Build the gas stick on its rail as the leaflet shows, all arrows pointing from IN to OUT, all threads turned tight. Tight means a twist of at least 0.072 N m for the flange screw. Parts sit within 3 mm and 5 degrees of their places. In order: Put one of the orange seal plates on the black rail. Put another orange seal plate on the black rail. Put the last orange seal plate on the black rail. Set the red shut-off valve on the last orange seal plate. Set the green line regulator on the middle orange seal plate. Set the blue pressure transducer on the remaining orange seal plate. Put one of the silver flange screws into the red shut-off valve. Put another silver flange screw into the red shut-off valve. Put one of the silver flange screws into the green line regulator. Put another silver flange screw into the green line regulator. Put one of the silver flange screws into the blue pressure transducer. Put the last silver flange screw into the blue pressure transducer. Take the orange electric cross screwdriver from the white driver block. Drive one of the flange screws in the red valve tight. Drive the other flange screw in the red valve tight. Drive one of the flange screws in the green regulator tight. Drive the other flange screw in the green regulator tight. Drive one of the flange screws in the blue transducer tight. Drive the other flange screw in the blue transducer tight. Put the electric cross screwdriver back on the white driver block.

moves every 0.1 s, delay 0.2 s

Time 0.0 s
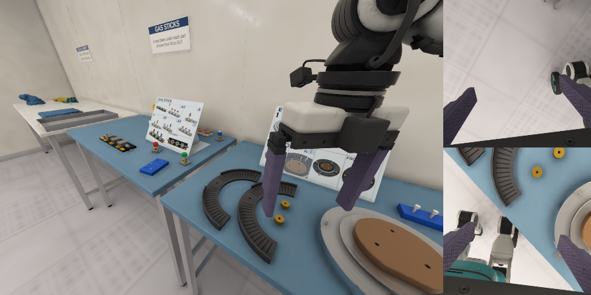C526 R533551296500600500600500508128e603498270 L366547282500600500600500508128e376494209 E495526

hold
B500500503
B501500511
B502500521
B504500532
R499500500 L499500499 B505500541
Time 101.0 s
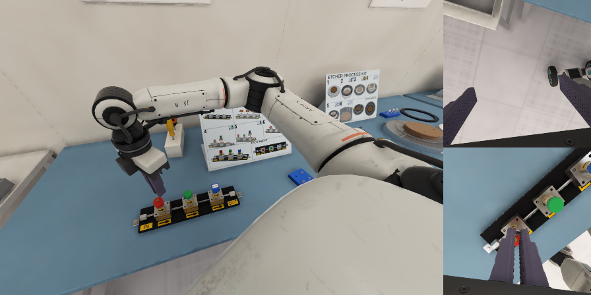C541 R451596312501600500582500443008e521532339 L359542198500600500576500565128e410488144 E459541

hold
R495500493
R490501485
R486504479
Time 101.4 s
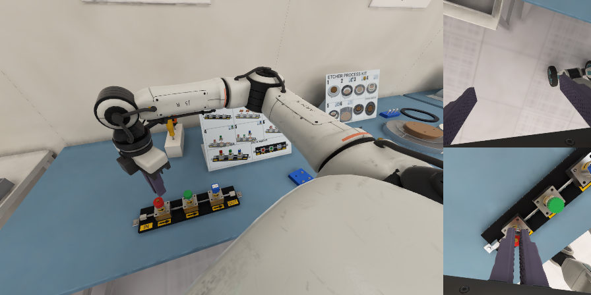C541 R450596311500600500582500443008e520532339 L359541198500600500576500565128e410488144 E459541

R484508477
R489517485
R496524495
R500526499
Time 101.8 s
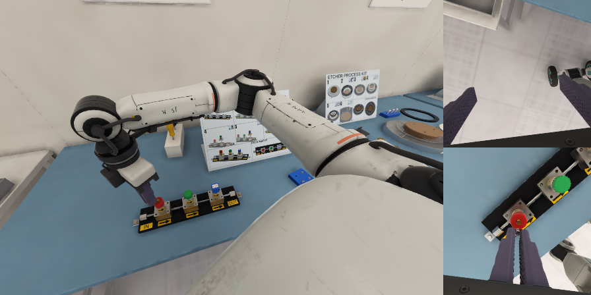C541 R445599303500600500582500443008e512534335 L359542198500600500576500565128e410488144 E459541

R500524500
R500518500
R500513500500499500500
R500510500
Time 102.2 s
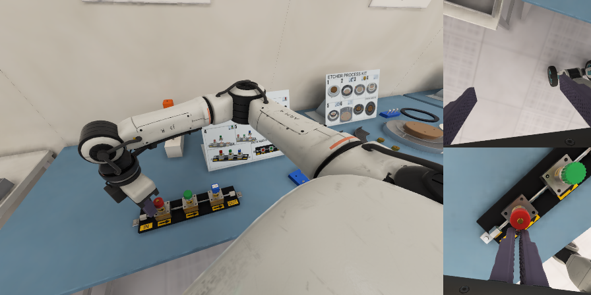C541 R444610303500600500582500443008e512539335 L359542198500600500576500565128e410488144 E459541

R500508500
hold
hold
hold
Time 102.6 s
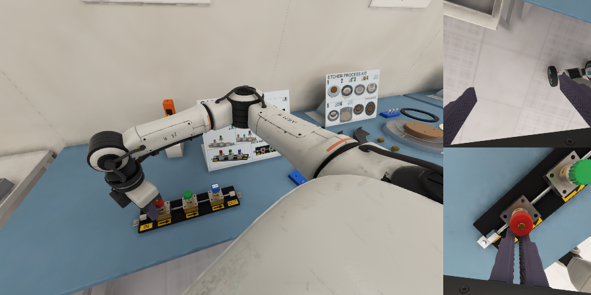C541 R444614303500600500583500444008e512541335 L359542198500600500576500565128e410488144 E459541

R500501500
R500503500500500500511
hold
hold
hold
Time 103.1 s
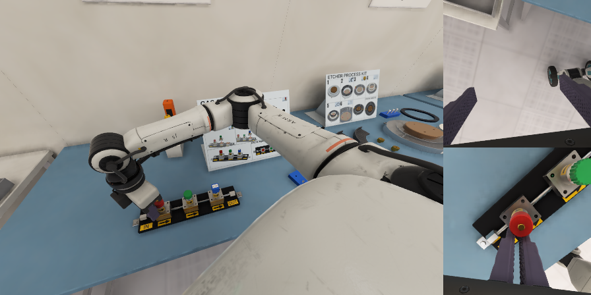C541 R444615302500600500583500444008e512541335 L359542198500600500576500565128e410488144 E459541

hold
hold
R500498500
R500489500
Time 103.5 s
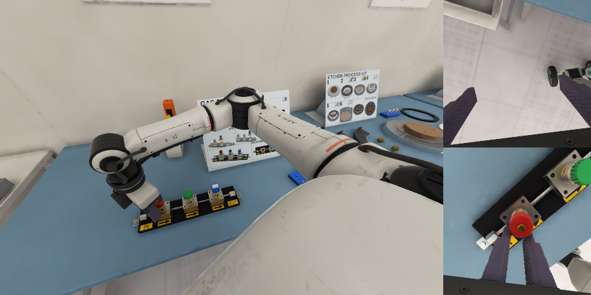C541 R444615303500600500583500444019e512541335 L359542198500600500576500565128e410488144 E459541

R500479500
R500470500
R502465502
R512467512
